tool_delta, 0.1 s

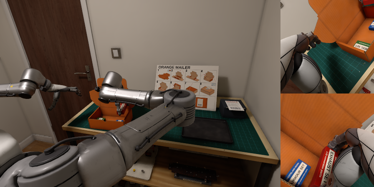R -139 443 801, 0 100 0, 19 0 98, 88, tips 10 -1 134, 25 103 135, 7 105 135, -11 97 131. L -455 406 818, 3 100 7, -62 7 -78, 104, tips 6 39 115, 25 -142 112, 6 -143 112, -11 -143 109. Base. Camera 1419, -3 41 91, 100 7 0

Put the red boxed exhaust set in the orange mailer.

R554510501499500503486t499522500i499487501m500492500r500501500 L500499499500500500500t500500499i500500500m500500500r500499499 B500500500
